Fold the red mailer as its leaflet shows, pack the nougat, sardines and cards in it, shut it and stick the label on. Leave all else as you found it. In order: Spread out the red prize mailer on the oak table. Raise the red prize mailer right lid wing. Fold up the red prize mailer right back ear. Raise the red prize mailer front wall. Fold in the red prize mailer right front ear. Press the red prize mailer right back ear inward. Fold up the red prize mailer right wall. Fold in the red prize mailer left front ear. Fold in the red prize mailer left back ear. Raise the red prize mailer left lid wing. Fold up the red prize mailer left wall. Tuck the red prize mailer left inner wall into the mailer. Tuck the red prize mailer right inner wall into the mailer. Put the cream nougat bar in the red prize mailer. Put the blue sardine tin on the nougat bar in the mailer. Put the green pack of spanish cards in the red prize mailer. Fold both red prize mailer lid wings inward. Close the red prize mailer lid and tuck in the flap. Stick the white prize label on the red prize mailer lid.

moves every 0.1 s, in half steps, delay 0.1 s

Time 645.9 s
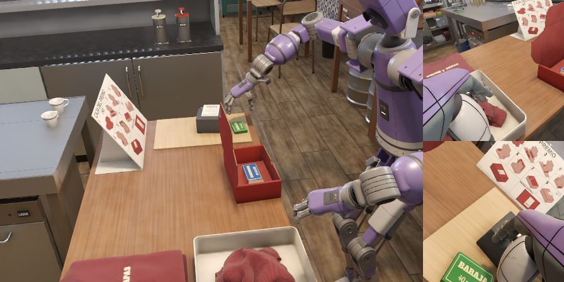C531 R520711662498600507402499480082t515498624i521596626m504595625r487596622e604630697 L561681456508591541598500480096t515512623i521394624m504394626r487393622e649642454

R502594499501498498500
R500572500
R502552499
R501532498
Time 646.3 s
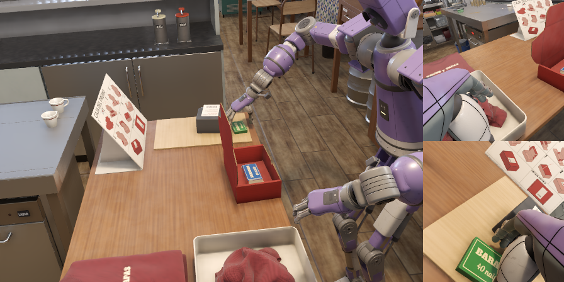C531 R521727662499600507402501479082t515498624i521596626m504595625r487596622e597635694 L561681456508591541598500480096t515512623i521394624m504394626r487393622e649642454

R500514500
hold
hold
Rt500502500i500498500m500497500r500497500
Rt500505500i500496500m500495500r500495500
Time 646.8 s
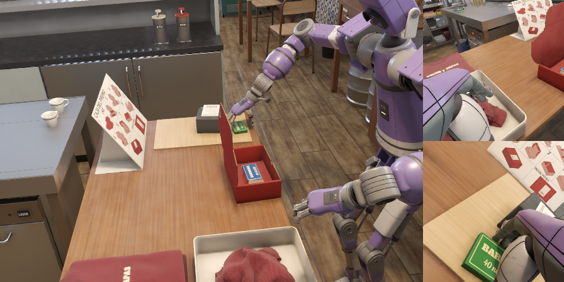C531 R521729662499600507402500480082t515498625i521595626m504595625r487595622e597636693 L561681456508591541598500480096t515512623i521394624m504394626r487393622e649642454

Ri500496500r500495500
Rt500504500i500496500m500495500r500495500
Rt500504500i500496500m500495500r500495500
Rt500504500i500496500m500495500r500495500
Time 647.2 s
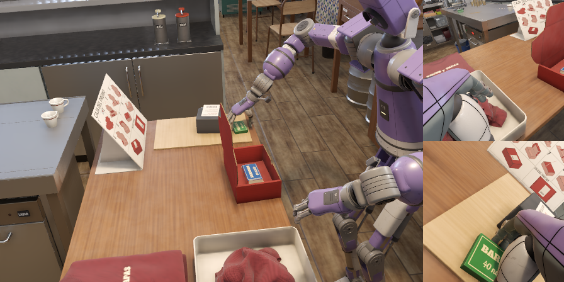C531 R521729662499600507402500480070t515504625i521590626m504588625r487589622e597636693 L561681456508591541598500480096t515512623i521394624m504394626r487393622e649642454

Rt500504500i500496500m500495500r500495500
Rt500504500i500496500m500495500r500495500
Rt500504500i500495500m500495500r500495500
Rt500504500i500496500m500495500r500495500
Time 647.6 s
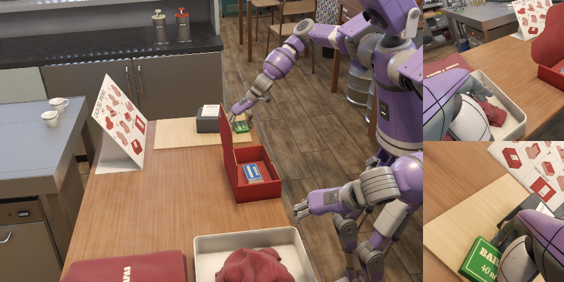C531 R521729662499600507402500480060t515509625i521585626m504583626r488582622e597636693 L561681456508591541598500480096t515512623i521394624m504394626r487393622e649642454

Rt500504500i500495500m500495500r500495500
Rt500499500i500495500m501500500r500495500
Ri500495500m500501500r500501500
Rt500505500i500499500m500498500r500499500
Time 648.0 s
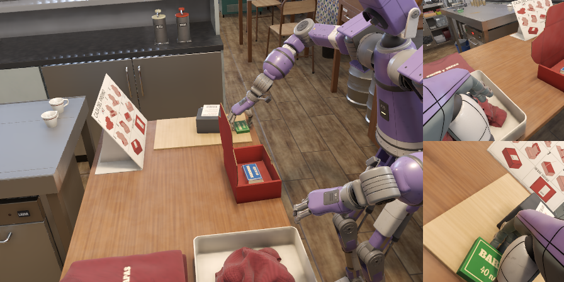C531 R521729662499600507402500480058t516507625i521580626m504581626r487579622e597636693 L561681456508591541598500480096t515512623i521394624m504394626r487393622e649642454

Rt500515499i500497499m500495499
Rt501522498i500492499m500493499r500497500
R500498500i500491499
R500482500t500521498i500489499m500492499
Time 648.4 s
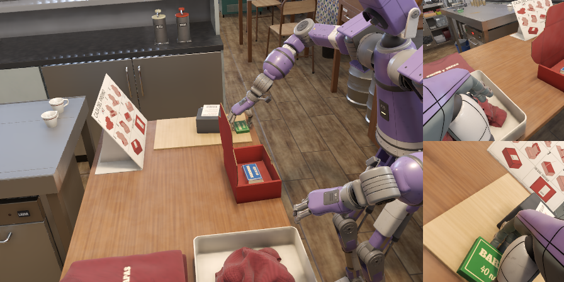C531 R521729662499600507402500479055t516510624i521581625m504580626r487579622e597636694 L561681456508591541598500480096t515512623i521394624m504394626r487393622e649642454

R498462499
R500438500r500497499
R502420501r500496499
R500412500
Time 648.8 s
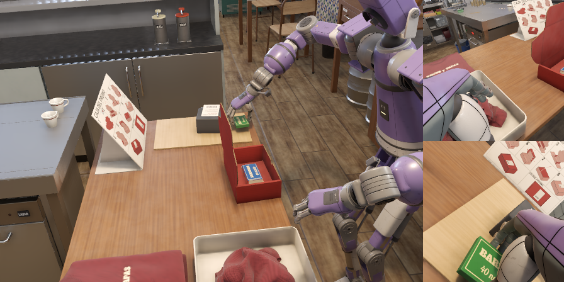C531 R520717662498600507402500480055t516510625i521580625m504580626r487578621e601632696 L561681456508591541598500480096t515512623i521394624m504394626r487393622e649642454

R500418500
R500446500498500499500
hold
hold
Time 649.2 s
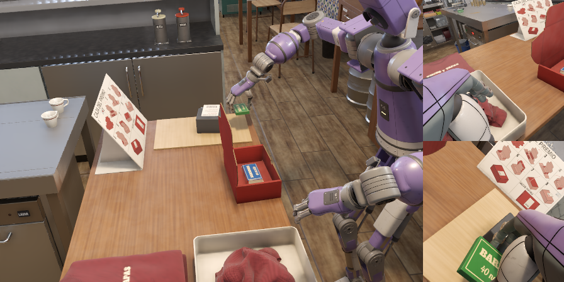C531 R521706662499600507402500480055t516510625i521580625m504580626r487578621e606629698 L561681456508591541598500480096t515512623i521394624m504394626r487393622e649642454

hold
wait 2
R498500501
hold
hold
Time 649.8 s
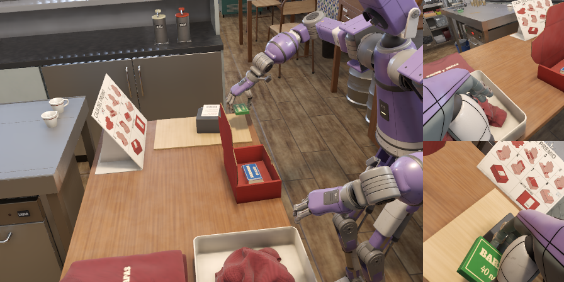C531 R520706662499600506402500480055t516510625i521580625m504580626r487578621e605629698 L561681456508591541598500480096t515512623i521394624m504394626r487393622e649642454

hold
R503498453t499520497i499489499m501492498r501498500
R503500405500502500500
R504500381
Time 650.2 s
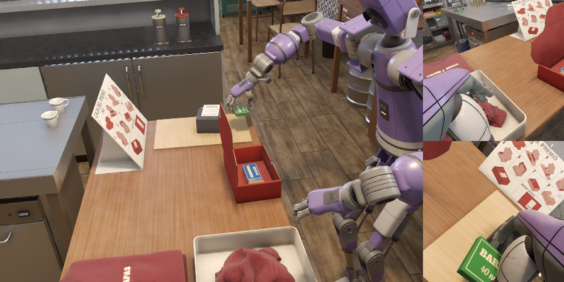C531 R521706653499600506402500480055t516510625i521580625m504580626r488578621e602630696 L561681456508591541598500480096t515512623i521394624m504394626r487393622e649642454

R503500383502502501500
R505498385e432516462
R506500381500502500500
R503498385
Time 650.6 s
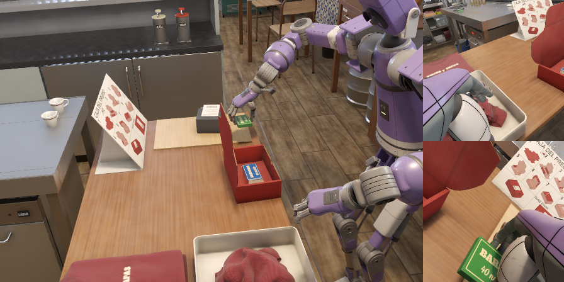C531 R521706628499600507402500482055t515510624i521580625m504580626r488578621e588634689 L561681456508591541598500480096t515512623i521394624m504394626r487393622e649642454

R505502385
R507500384500502500500e427522432
R511500385e429520425
R513498383e434520417
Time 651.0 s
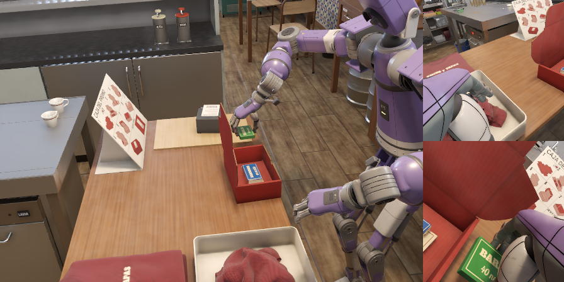C531 R523706603499600507401500483055t515510624i521580625m504580626r488578621e572639674 L561681456508591541598500480096t515512623i521394624m504394626r487393622e649642454

R515500386500502500500e440522411
R511502385e446522404
R507508386e453524400
R503516397e466524406
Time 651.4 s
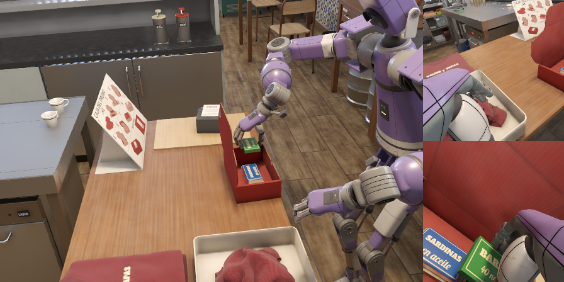C531 R525707579499600507401500484055t515510624i521580625m504580626r488578621e560644654 L561681456508591541598500480096t515512623i521394624m504394626r487393622e649642454

R502528416e477526419
R500550446e491530443
R501568480e504536472
R499556498e507528489
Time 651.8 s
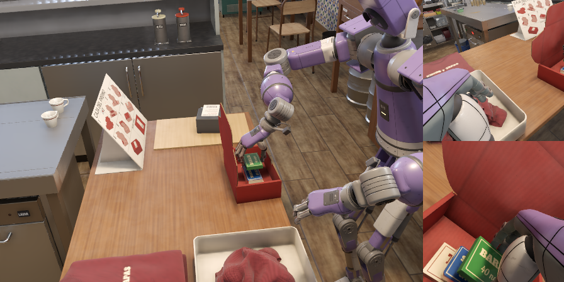C531 R525716567499600508401500484055t515510624i521580625m504580626r488578621e558650641 L561681456508591541598500480096t515512623i521394624m504394626r487393622e649642454

R501542502t500516498i500492499m500494498r500499500e505520495
R502520501t500505500i500497500m500498500
Rt500499500i500501500m500501500r500501500
Rt500499500i500502500m500502500r500501500
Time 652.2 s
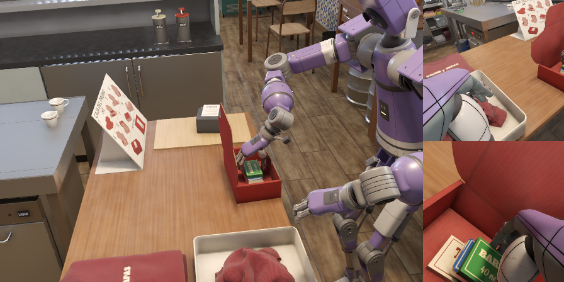C531 R526722567499600507401500484058t515508624i521581625m504581626r488579621e559653640 L561681456508591541598500480096t515512623i521394624m504394626r487393622e649642454

R499502502t500499500i500502500m500502500r500502500
Rt500498500i500502500m500503500r500502500
R500500500500502500500t500495500i500506500m500507500r500507500
R500500500t500492500i500510500m500511500r500513500
Rt500495500r500511500
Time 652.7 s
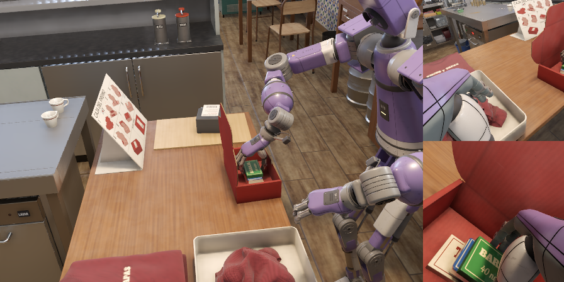C531 R526722567499600507401500484066t515505624i521586626m504586626r488584621e559653640 L561681456508591541598500480096t515512623i521394624m504394626r487393622e649642454

Rm500504499r500506500
hold
hold
R501456504498500499500 L482500522506496500500t500496501i500501500r500504500
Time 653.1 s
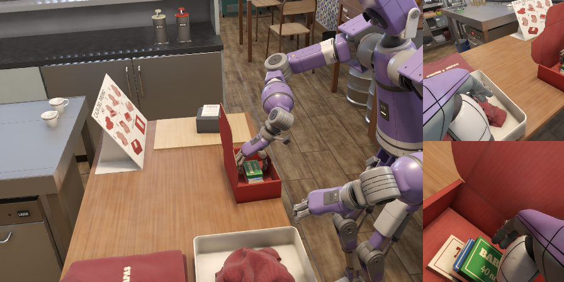C531 R526722567499600507401500485076t515501624i521592625m504592625r488593621e559653640 L561681456508591541598500480096t515512623i521394624m504394626r487393622e649642454

R500418515494500498500t500503500i500498500m500497500r500497500 L461500543513492499500t500490503i500503501m500502500r500506500
R502416544482500497500i500499500m500499500r500496500 L452500555515490500500t500494501i500501500r500501500
R506446576471500494500t500508500i500496500m500498500r500494500e538466618 L452502555515490500500t500494501i500506501m500508500r500504499
R508462598464500494500t500504500i500496500m500496500r500496500e561468639 L453502558515490500500i500507501m500510500
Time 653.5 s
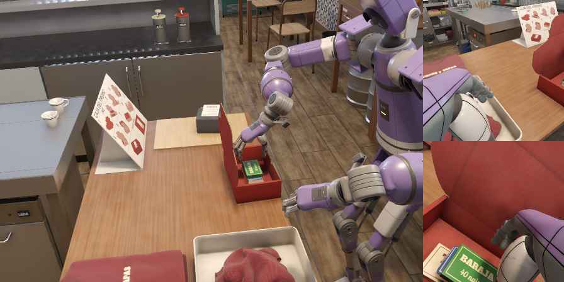C531 R526708575501600496401500485071t516505624i521590625m504591625r488589621e562646655 L552681466506586550599501486092t515504625i521398625m504397626r487397622e644646455

R505468601460500493500t499505500i500493500m500495500r500495500e580468638 L454500556515490500500t500497499i500506500m500511499r500506500
R498472599461500491500t499504500m500495500r500495500e589468622 L455502552515490500500i500504500m500504500r500506500
R484466595460500493500t500504500i500495500m500495500r500495500e588462601 L455502552514492502500t500496500i500506500m500505500r500506500
R471462591460500493500t500504500i500495500m500495500r500495500 L456504554513492499500t500495500m500505500r500505500
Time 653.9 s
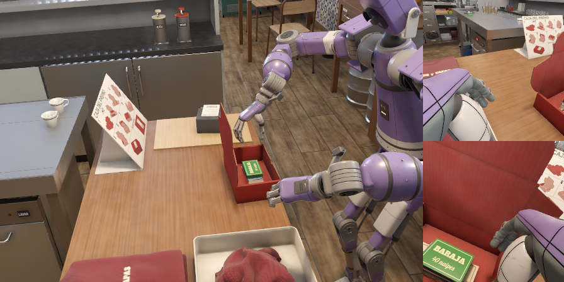C531 R526701595506595468401500484059t515510624i521583625m504585625r488583621e579639681 L543681478502580559600502493079t515500624i521406626m504406625r487406621e638650457

R457458588460500493500t500504500i500495500m500495500r500495500 L456502554513490499500t500494500i500507500r500505500
R450456575464500494500t500504500i500495500m500495500r500495500 L458500548512490501500i500504500m500505500r500505500
R447460566466500495500t500504500i500495500m500495500r500496500 L463502544512492501500t500496500i500504500m500505500r500505500
R444462559468500495500t500504500i500495500m500495500r500495500 L463504544513492499500t500495500i500504500m500505500r500505500
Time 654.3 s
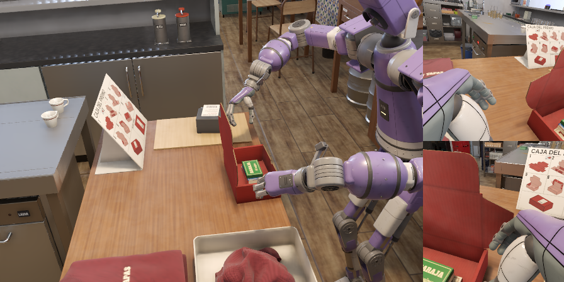C531 R516691610510582444401501484048t515515624i521577625m504578625r488577621e590634690 L534681489499575566600502500066t515494624i521412626m504413625r487412621e632653460

R444466553468500495500t500504500i500495500m500495500r500496500 L460504547513492499500i500504500m500505500r500505500
R444470538468500495500t500504500i500495500m500495500r500495500 L457504552515490500500t500492500i500507500m500505500r500505500e470510517
R446474514468500495500t500504500m500495500e481528485 L456502554515490500500t500496500i500504500m500505500r500505500
R449482490472500496500t500504500i500497500m500495500r500497500 L455502556515490500500t500493500i500507500m500505500r500508500
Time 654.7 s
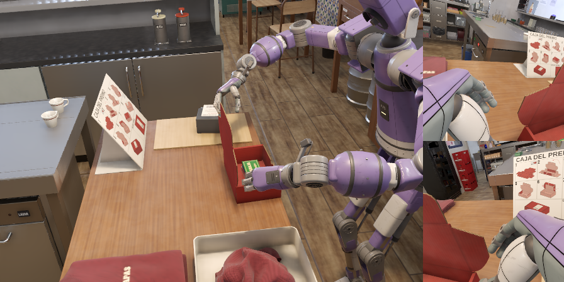C531 R505684618512568427401500484037t515519624i521571625m504572625r488571621e588636689 L525681499494568573600501506053t515487624i521419626m504420625r487418621e626656464

R454492473476500496500t500504500i500498500 L455506556515490500500t500496500m500505500r500505500
R459490470482500497500t500501500m499500500 L454502556515490500500t500493500i500508500m500505500r500508500
R478496483t500507499i500495499m500499500 L456504554515490500500t500491500m500505500r500505500
Rt500501500i500499500m500501500 L464502548512492501500t500496500i500506500m500505500r500505500
